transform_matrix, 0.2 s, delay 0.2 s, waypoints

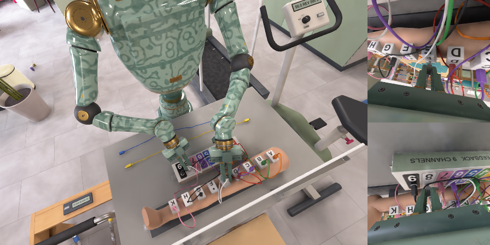R 467 -104 78, 68 19 -71, -26 96 0, 11. L 596 6 146, 72 -27 -64, 35 94 -1, 11. Base. Camera 716 -163 825, -52 15 -84, 40 91 -9
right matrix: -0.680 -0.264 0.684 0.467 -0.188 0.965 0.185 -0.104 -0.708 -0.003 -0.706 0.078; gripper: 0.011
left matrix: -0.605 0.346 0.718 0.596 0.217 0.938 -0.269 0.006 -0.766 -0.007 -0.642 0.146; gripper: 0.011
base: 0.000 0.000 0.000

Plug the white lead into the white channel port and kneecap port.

right matrix: -0.683 -0.264 0.681 0.466 -0.189 0.965 0.185 -0.105 -0.705 -0.002 -0.709 0.069; gripper: 0.000
left matrix: -0.607 0.349 0.714 0.596 0.220 0.937 -0.271 0.007 -0.764 -0.007 -0.645 0.138; gripper: 0.000
